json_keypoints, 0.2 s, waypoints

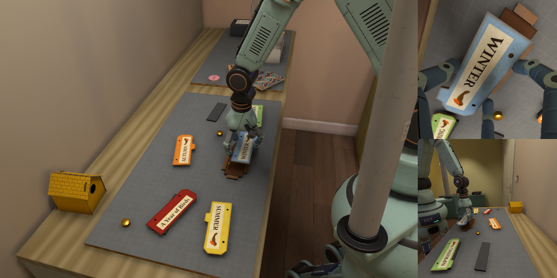R 353 197 67, 2 0 -100, 69 72 1, 75, tips 0 -48 147, 39 23 147, -38 23 147. Base. Camera -254 610 690, 70 -35 -63, -48 -88 -5
{"arm": {"points": [350.4, 196.5, 187.4, 319.6, 162.2, 66.8, 385.6, 230.9, 68.0], "thumb": [0.0, -48.0, 146.8], "index": [38.5, 23.0, 146.8], "middle": [-37.7, 22.8, 146.6]}, "base": [0.0, 0.0, 0.000]}

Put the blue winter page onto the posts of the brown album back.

{"arm": {"points": [350.2, 219.5, 186.4, 324.3, 190.9, 65.9, 380.3, 248.2, 66.9], "thumb": [0.0, -43.7, 146.1], "index": [37.5, 20.0, 146.8], "middle": [-37.7, 19.8, 146.6]}, "base": [0.1, 0.0, 0.000]}
